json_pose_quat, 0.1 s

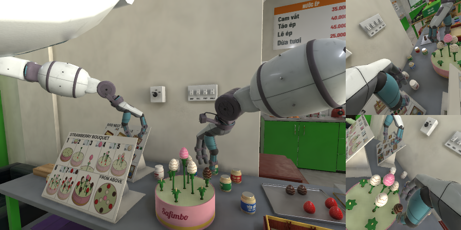R 640 -184 181, 1 1 -100, 78 62 2, 45, tips 21 25 153, 34 90 155, 9 91 155. L 718 188 249, 0 0 -100, -71 70 0, 30, tips 21 -33 153, 34 -84 155, 9 -84 155. Base. Camera 34 -296 417, 92 37 -9, 37 -93 -2
{"right": {"position": [0.640, -0.184, 0.181], "rotation": [0.004, 0.434, 0.901, 0.008], "gripper": 0.045, "thumb": [0.021, 0.025, 0.153], "index": [0.034, 0.090, 0.155], "middle": [0.009, 0.091, 0.155]}, "left": {"position": [0.718, 0.188, 0.249], "rotation": [0.001, -0.387, 0.922, -0.001], "gripper": 0.030, "thumb": [0.021, -0.033, 0.153], "index": [0.034, -0.084, 0.155], "middle": [0.009, -0.084, 0.155]}, "base": [0.000, 0.000, 0.000]}

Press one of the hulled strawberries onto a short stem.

{"right": {"position": [0.650, -0.220, 0.190], "index": [0.034, 0.091, 0.155], "middle": [0.009, 0.091, 0.154]}, "left": {"position": [0.719, 0.188, 0.248], "gripper": 0.031, "index": [0.034, -0.083, 0.155], "middle": [0.009, -0.083, 0.155]}}
